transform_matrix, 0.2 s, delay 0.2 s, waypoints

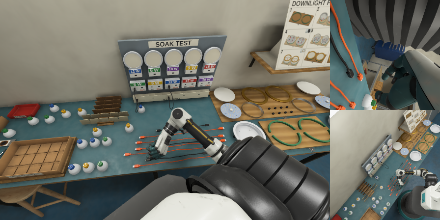R 312 -141 87, 42 72 -56, -86 51 0, 13, tips 15 27 125, 15 67 126, 6 44 74, -10 40 66, -21 39 60. Base. Head -36 50. Camera 53 -50 717, 52 -38 -77, -59 -81 0
matrix: -0.284 -0.861 0.422 0.312 -0.478 0.509 0.716 -0.141 -0.831 0.001 -0.556 0.087; gripper: 0.013; thumb: 0.015 0.027 0.125; index: 0.015 0.067 0.126; middle: 0.006 0.044 0.074; ring: -0.010 0.040 0.066; little: -0.021 0.039 0.060
base: 0.000 0.000 0.000
head: -0.629 0.868

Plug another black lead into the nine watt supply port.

matrix: -0.272 -0.874 0.404 0.307 -0.489 0.487 0.724 -0.137 -0.829 -0.001 -0.560 0.071; gripper: 0.014; thumb: 0.015 0.026 0.125; little: -0.021 0.039 0.059
